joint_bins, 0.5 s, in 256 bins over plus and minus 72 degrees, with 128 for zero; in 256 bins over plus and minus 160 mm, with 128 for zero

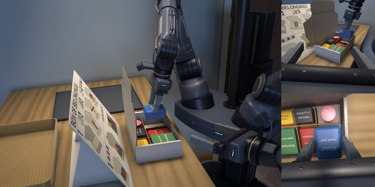R joints -36 19 -5 112 -35 58 -98, 404 -99 115, 22 -14 -97, -53 -85 0, 62. L joints 34 40 13 79 51 93 49, 509 221 173, 3 -100 -7, -99 -2 -13, 110. Torso joints 388. Base. Camera 1075 589 586, -61 -69 -40, -74 67 -4

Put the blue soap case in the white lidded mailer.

130 136 126 135 122 113 135 122 128 128 128 128 128 128 128 255 128 128 128 128
